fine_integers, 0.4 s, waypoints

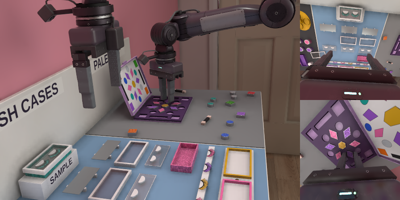R 467 -252 28, 0 0 -100, 85 -53 0, 24. L 470 201 208, 0 0 -100, 0 -100 0, 110. Base. Camera 212 715 391, 29 -89 -35, -96 -29 -7
46663,-25197,2835,27454,15258,23,2388,46958,20099,20827,31406,3,-40,11000,0,0,0

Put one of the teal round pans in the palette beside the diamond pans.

41558,-25360,3844,29814,9901,-4,3088,46953,20118,20823,31410,4,-30,11000,-5,-9,3
